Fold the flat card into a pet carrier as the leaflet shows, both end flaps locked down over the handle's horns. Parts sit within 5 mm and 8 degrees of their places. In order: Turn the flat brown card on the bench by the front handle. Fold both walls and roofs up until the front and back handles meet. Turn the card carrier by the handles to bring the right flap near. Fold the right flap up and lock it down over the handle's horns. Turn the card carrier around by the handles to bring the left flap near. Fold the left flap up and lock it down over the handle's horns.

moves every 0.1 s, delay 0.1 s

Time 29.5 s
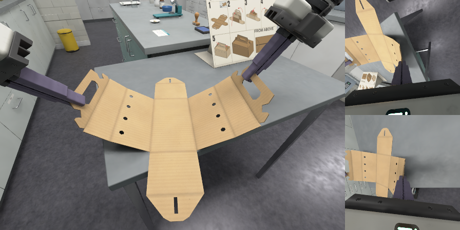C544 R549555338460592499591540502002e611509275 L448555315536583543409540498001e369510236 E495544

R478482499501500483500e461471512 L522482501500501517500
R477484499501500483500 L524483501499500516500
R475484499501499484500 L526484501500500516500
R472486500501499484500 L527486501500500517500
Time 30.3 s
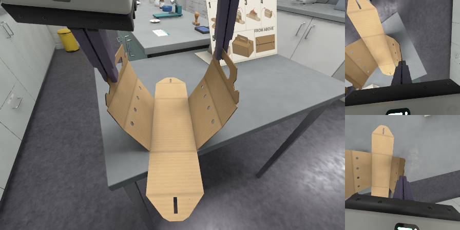C543 R527540338512599500599488502002e570489285 L470540315488590542401488498001e410477254 E495544

R478501499500500491500 L523500501500501509500
R490507500 L511506501
R494510500 L506510501
R494513500 L506513501500501499500
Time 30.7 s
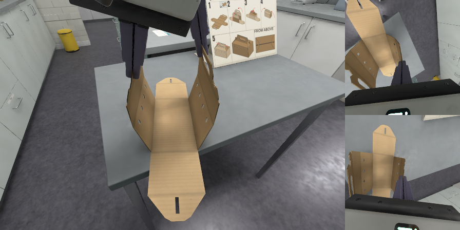C543 R517538338527596501596473502002e551489286 L480539315474587542404473497001e428474258 E495544

R494514500 L505513501e503500501
R495512500 L505511501
R496508500
L502504501
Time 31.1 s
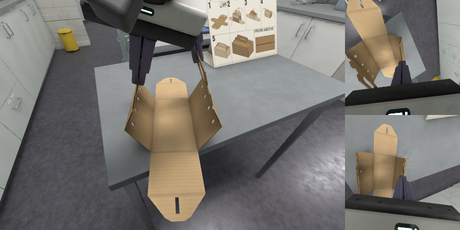C543 R515542337528596501596472502002e551491287 L482542315474587542404472497001e431474259 E495544

hold
hold
R495504500500499509500 L506503501500501491500
R490504500499499517500 L511503502501501483500
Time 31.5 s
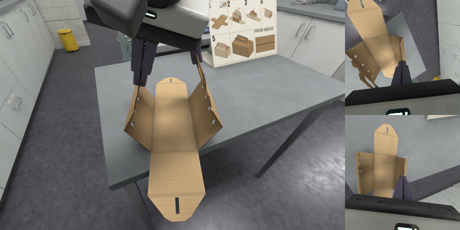C543 R514543337527596501596473502002e550491287 L483543315475587542404474497001e431474259 E495544

R489504500499500520500 L513504502501500480500
R490506500499500520500 L513505502501500480500
R491506500499500520500e537504500 L511506501501501480500
R493506500499499520500e538506500 L510506501501501480500e467510498
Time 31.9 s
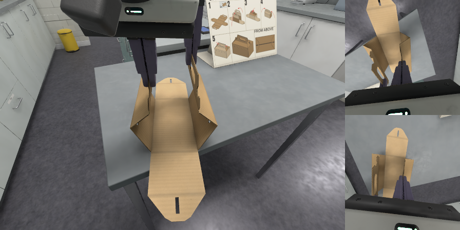C543 R510544337501600500600499502002e562491288 L488544315499591542400500497001e420477260 E495544

R494507501499500520500e539510500 L509507501501501481500e468512497
R494508501499500520500 L508507502501500481500e468515498
R495508501499500519500 L506508502501500481500e468517498
R495507500499500517540 L504507501501500483500
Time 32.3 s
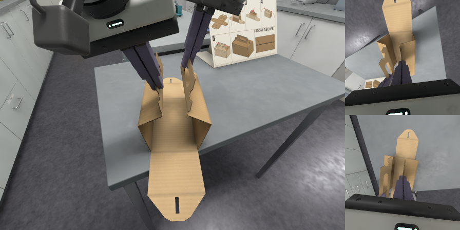C543 R508546337473596500596527503002e577494287 L492546316523587543404527497001e408481259 E495544

R497505500499500511540 L502505501501500489500
R499503500500500505540
R500502500500500502540
R501500500500500500540
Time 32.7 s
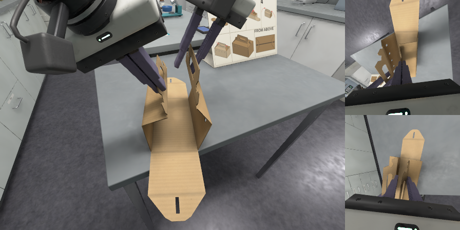C543 R506547337461592500592539503041e586498287 L493547315534584543408539498001e400486259 E495544

R500500500499500500535
L499502501
R500501501
R500499501 L500502501500501501500
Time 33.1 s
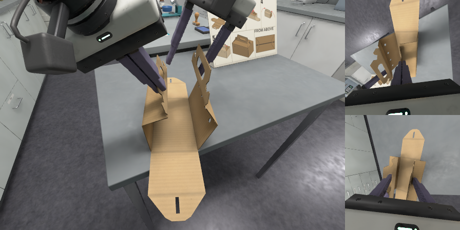C543 R507547337461592499592539502076e586499287 L493547316534584543408539497001e400486259 E495544

R498491500 L502503501500501507500
R495483500 L505503500500500514500
R491484500501500497500 L507503500500500517500
R487490500501500494500 L506503501499500518500
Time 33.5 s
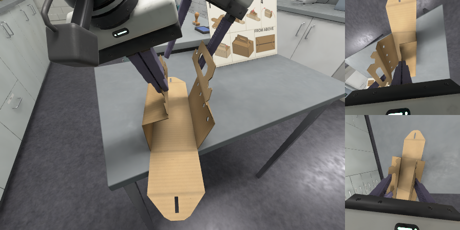C543 R505542337462592499592538502077e584497287 L494547316522588543403525498001e407482260 E495544

R484493499500500493500 L505503501499500517500e543487504
R486495500500500493500 L505502500500501516500
R492501500501500491500 L503502500500501510500
R498508501501500489478 L500501500
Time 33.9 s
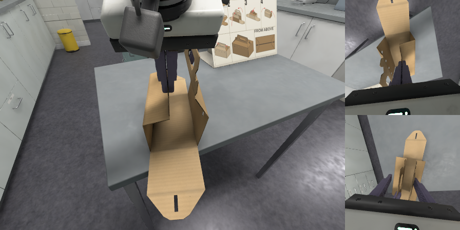C543 R499540337472596499596528502077e572494288 L497548316500591542400501498001e425477262 E495544

R499511500500500487500 L496497500
R500511500501500487500 L495494500
R501511500501500487500 L494492500
R501509500500500488500 L494492500500500500523
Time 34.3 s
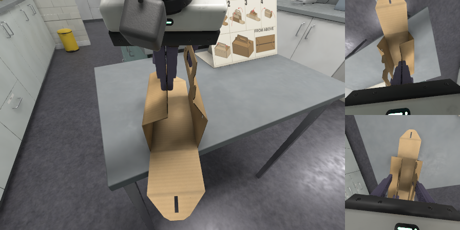C544 R499544337491600500600509503062e562492288 L496546316499591542400500498001e427476262 E495544

R500506500500500493500
L499499501
hold
hold
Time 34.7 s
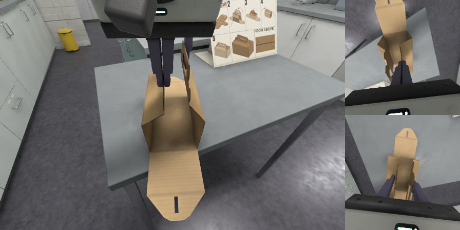C543 R499546337500600500600500503055e555492289 L494544316499591542400500498013e425476261 E495544

hold
L500498499
L500487494
L501475488
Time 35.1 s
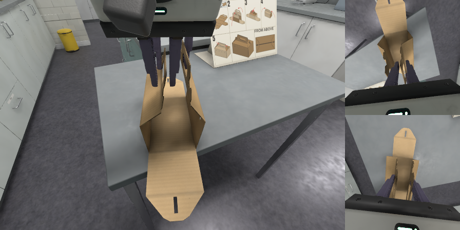C544 R499546337500600500600500503055e555492288 L494543315499591542400500498024e425476261 E495544

L501469485e500491486
R500501500500500500490 L498472487e499492486
R500501500500500500490 L489485495e490498492
R500500500500500500490 L479500503e481503498
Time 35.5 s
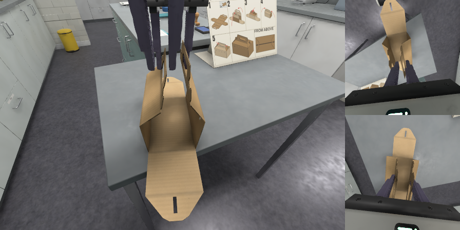C543 R499546337500600500600500503055e555492289 L494531310499590543400500498024e424473256 E495544

R499500500500500500490 L473508506497497498500e477506500
R500500500500500500490 L473508506495494496500
R500500500500500500490 L475508505494491493500
R500500500500500500490 L475508504492488491500
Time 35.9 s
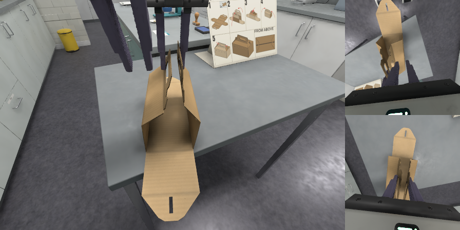C544 R499546337500600500600500503034e555492289 L483533312501592538400504492024e415475255 E495544

R500500500500500499490 L475508504491487490500
R500500500500500499490 L475508504491487491497
R500500500500500500490 L475508504490487491500
R500500500500500500495 L476507504490487490500e480513499
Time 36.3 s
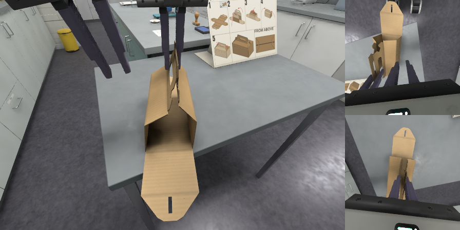C544 R499546337500600500600500503014e555492288 L472537314508596526406516471024e404481256 E495544

L477508505491487490500e480513497
R500500500500500500497 L477508505491487491500e481514498
L477510505491487491500e481515499
R500500500500500500504 L480511505492488491500e483515499
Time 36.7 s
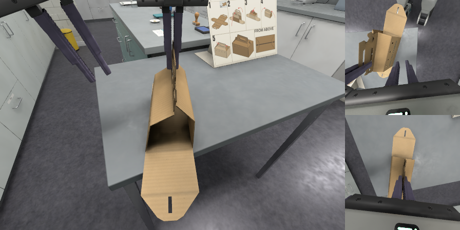C543 R499546337500600500600500503005e555492288 L461540316519597514417524450021e395487256 E495544

L487507503495493494500e490509499
Le497503500
hold
hold
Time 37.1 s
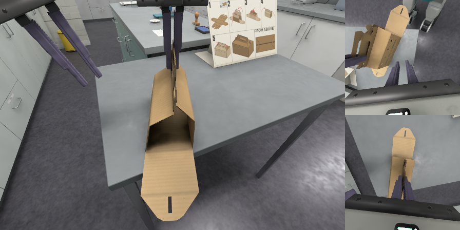C544 R499546337500600500600500503009e555492288 L457543317525596510423526442021e390492256 E495544

hold
hold
R496507500 L492506503496494496500
R493514500 L483512505492489492500
R492517501 L480517507491487490500
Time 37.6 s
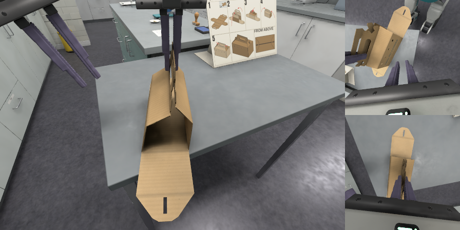C543 R498548337500600500600500503009e555493289 L454545318528596508428526436021e389493256 E495544

R494517500 L482517507491487490500
R497518500 L484518507490487490500
R499519500 L485519507491487490500
R499520500 L486520507491487490500
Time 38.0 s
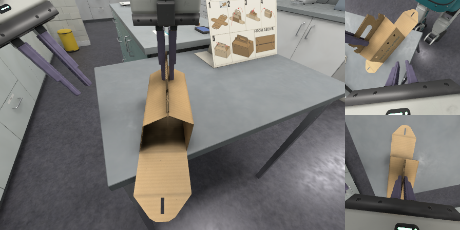C543 R496555337500600500600500503009e554495290 L447552321542591501446526420021e383501256 E495544

R500519500 L487521507491487491500
R500514500 L488522508491487491500e489522501
R500507500499500500491 L489521508491487490500
L489521508491487490500
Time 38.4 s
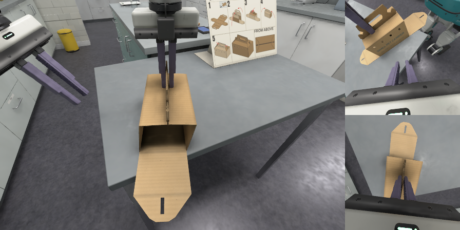C543 R496560337500600500600500503009e555497292 L441562324555584498467520408021e377510256 E495544

R500500500 L489522509491488490500e491524499
R500483500 L489522509491487490500e492524500
R500465499 L488522508491487491500e493520498
R504458490 L489520508491487491500e494521498
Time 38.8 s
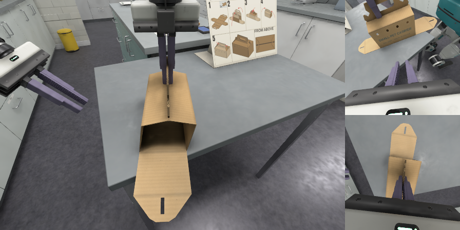C544 R496555337500600500600500503004e555496291 L436571328567574499488509401021e374520256 E495544

R508462483500496500500 L490519508492488491500e495521500
R507477487500478500500 L493512505495493494500
R503492495500459500500
R501500500500450500500e502505504
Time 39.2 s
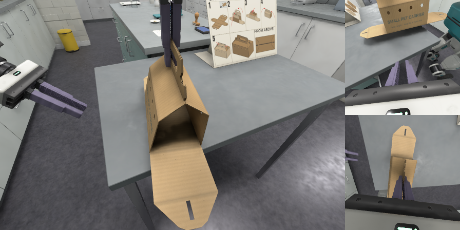C543 R498542332500600500597500526004e556490287 L433578331575567501502500400021e372528255 E495544

R500501500500449500500
R500500500500449500500
R500500500499449500500
R500500500499449500500
